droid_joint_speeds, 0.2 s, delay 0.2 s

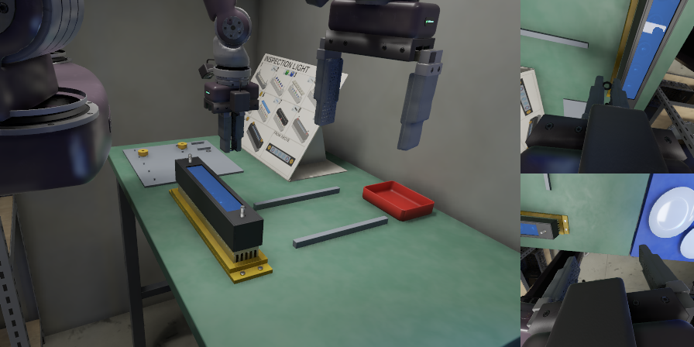R joints 23 8 22 105 0 46 -41, 381 -322 291, 0 0 -100, 30 -95 -1, 94. L joints -23 22 36 98 -2 24 -64, 388 54 144, 0 1 -100, -100 -3 0, 14. Torso joints 833. Base. Camera 85 -641 405, 44 81 -39, 89 -46 5

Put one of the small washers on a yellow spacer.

[0.00, 0.00, 0.00, 0.00, 0.00, 0.00, 0.00, 0.00, -0.61, 0.16, -0.09, -0.20, 0.00, 0.14, 0.61, 1.00, 0.000, 0.000, 0.000, 0.00]
